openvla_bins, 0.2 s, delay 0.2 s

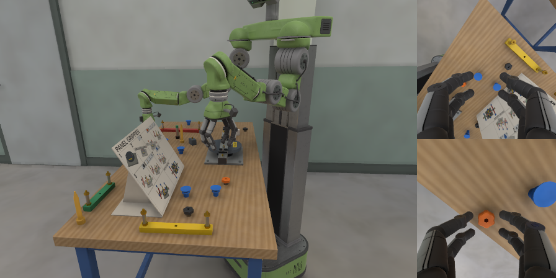R -375 -21 1669, 3 94 33, 62 24 -74, 46, tips 18 -31 146, 18 31 147, -18 31 147, -18 -31 147. L 35 14 897, 2 94 33, -84 19 -51, 46, tips 18 31 146, 18 -31 146, -18 -31 146, -18 31 146. Base. Camera 572, -2 -94 -33

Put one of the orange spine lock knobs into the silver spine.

128 130 128 128 128 128 92 128 128 128 128 128 128 128 128 128 128 128 128 128 128 128 128 128 128 93 128 128 128 128 128 128 128 128 128 128 128 128 128 128 128
